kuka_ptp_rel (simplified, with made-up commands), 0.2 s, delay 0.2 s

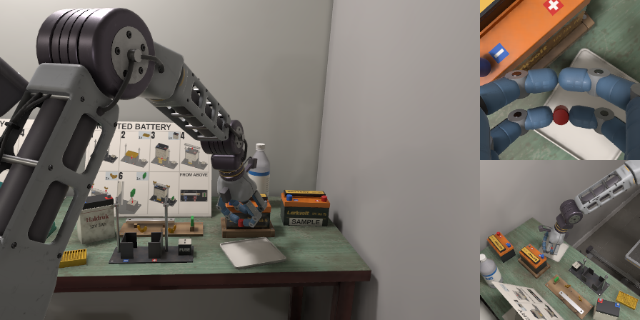R joints -59 28 93 -7 33 104, 684 578 70, 28 33 -90, 77 -64 0, 0, tips 18 -9 131, 18 7 131, -18 15 131, -18 -14 131. Torso joints 213. Camera 565 -303 454, 11 96 -25, 99 -10 4

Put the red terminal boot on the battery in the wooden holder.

PTP_REL {A1 1.90, A2 3.58, A3 -7.98, A4 5.97, A5 4.49, A6 -12.61}
GRIP(0.4)
SET_thumb({thumb_x 0.0, thumb_y -1.4, thumb_z -1.3})
SET_index({index_x 0.0, index_y -2.0, index_z -2.3})
SET_middle({middle_x 0.0, middle_y -2.8, middle_z -2.0})
SET_ring({ring_x 0.0, ring_y 3.0, ring_z -2.0})
